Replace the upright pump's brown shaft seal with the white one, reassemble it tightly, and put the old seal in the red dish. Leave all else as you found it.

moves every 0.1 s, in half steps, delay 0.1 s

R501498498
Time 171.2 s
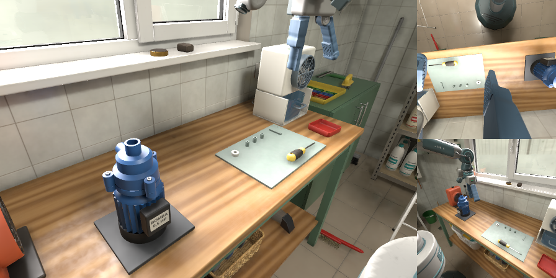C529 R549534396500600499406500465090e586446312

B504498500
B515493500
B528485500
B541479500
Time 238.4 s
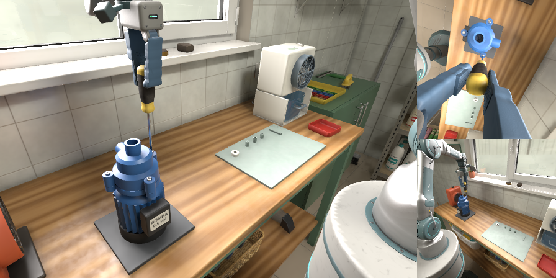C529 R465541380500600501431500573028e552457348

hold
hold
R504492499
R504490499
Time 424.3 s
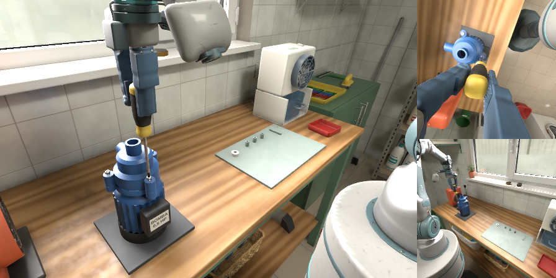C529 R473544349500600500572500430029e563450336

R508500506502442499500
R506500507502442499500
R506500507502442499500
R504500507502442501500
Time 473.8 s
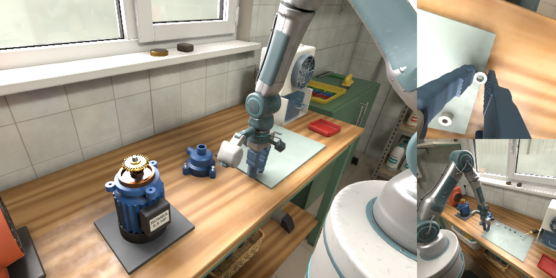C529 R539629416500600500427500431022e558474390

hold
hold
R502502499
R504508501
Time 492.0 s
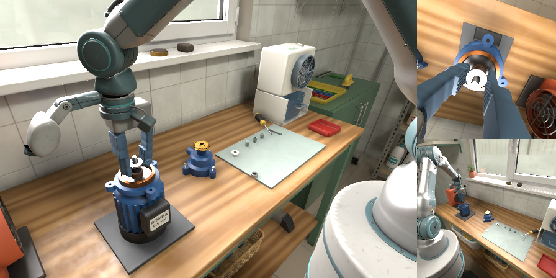C529 R457584361500600500427500431031e536467344

R507440502
R520444511
R536452525
R558470541
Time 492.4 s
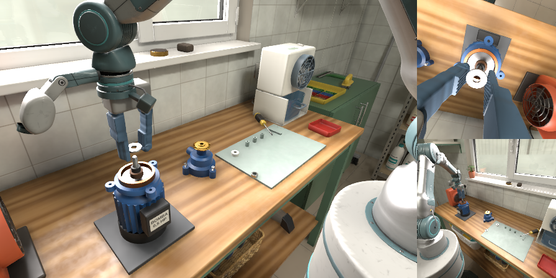C529 R459573362500600500427500431031e543462344

R574486553500500500500
R587498562
R593502567
R595508568
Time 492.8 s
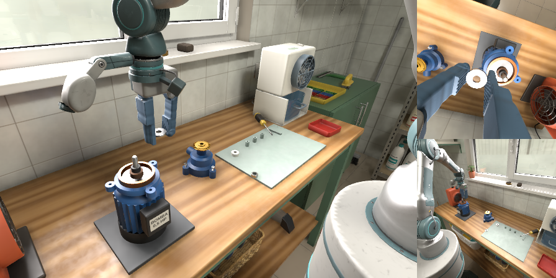C529 R474571374499600500428499431031e554456347

R595512568
R593520567
R591526567
R590534565
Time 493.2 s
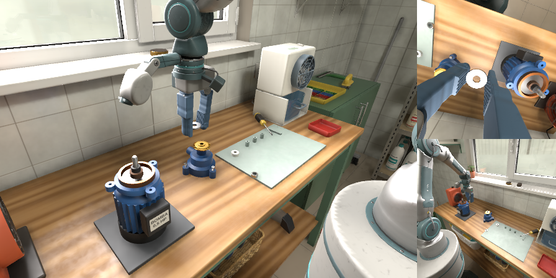C529 R491574386499600499427499431031e561453351

R588538566
R585546562
R582554559
R577562557
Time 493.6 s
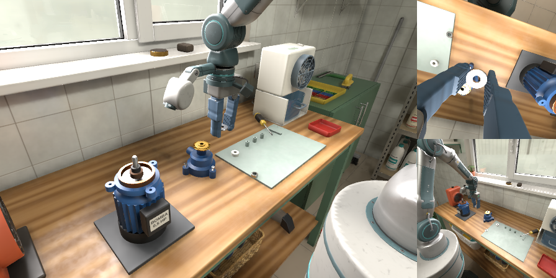C529 R511584401499600499427499431031e565454359

R574570553
R569578549
R561584545
R553592539
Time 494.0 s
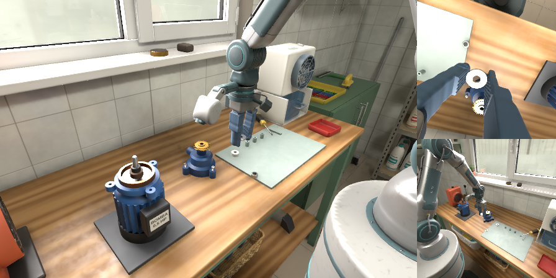C529 R525599412499600499427499431031e564459371

R544596531
R532592522
R521582515
R511560509
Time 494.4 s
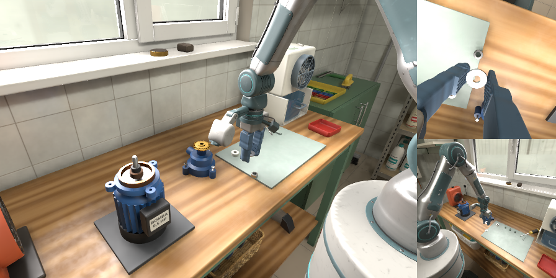C529 R533616418500600499427499431031e560467382

R505538503
R502516499
hold
hold
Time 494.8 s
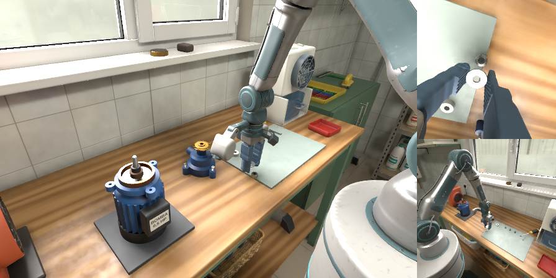C529 R534626419500600500427500431031e557473388

R507500494
R510504491
R514510485
R518512484
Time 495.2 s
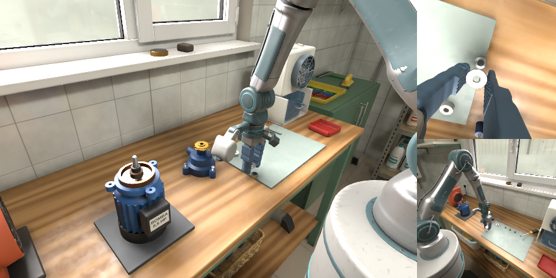C529 R535627418500600500427500431031e557474389

R518514482
R516514485
R512512490
R507508494
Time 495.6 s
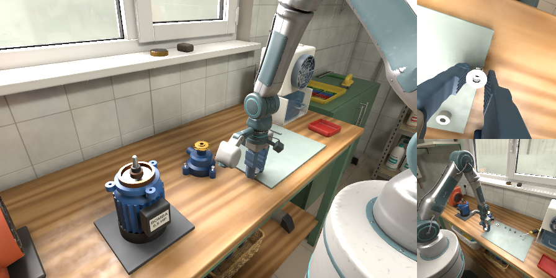C529 R538630415500600500427500431031e557475390

R501504498
R501502498
R502500499
hold
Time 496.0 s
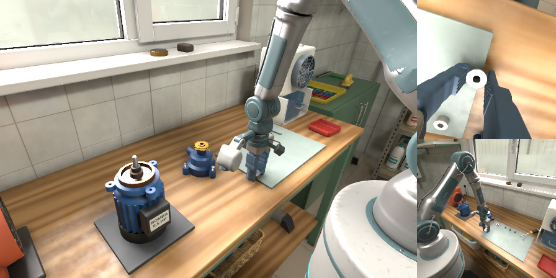C529 R539632415500600500427500431031e556476391

hold
R502498499500500500510
R502498499500500500508
hold
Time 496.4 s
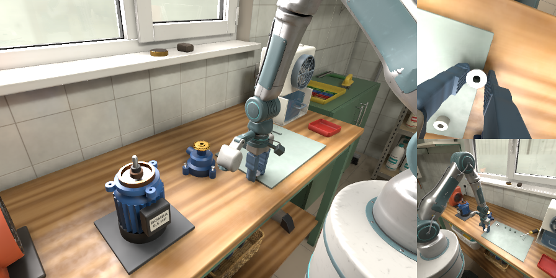C529 R539632415500600500427500431032e556476391

hold
R501500498
hold
hold
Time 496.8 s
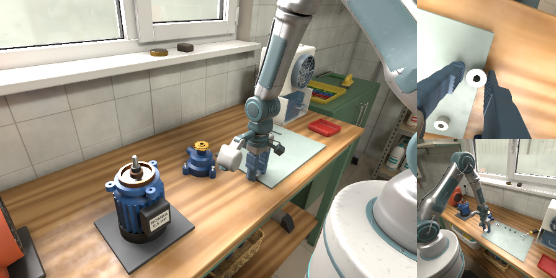C529 R539631415500600500427500431039e556476391

hold
hold
hold
R501492498
R499484496
